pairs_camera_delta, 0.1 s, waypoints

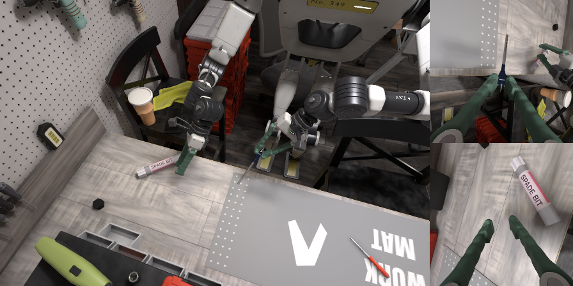R -127 90 932, -43 80 42, -13 -52 85, 32. L 160 30 872, -58 54 61, -78 -59 -22, 15. Camera 896, -2 -58 -82

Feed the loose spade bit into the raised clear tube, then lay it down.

R: position x=-18 y=-8 z=+7 rotation rx=+3.0 ry=-5.3 rz=+0.6 grip=+34 | L: position x=-1 y=+0 z=+1 rotation rx=-0.4 ry=+0.1 rz=+0.0 grip=-15
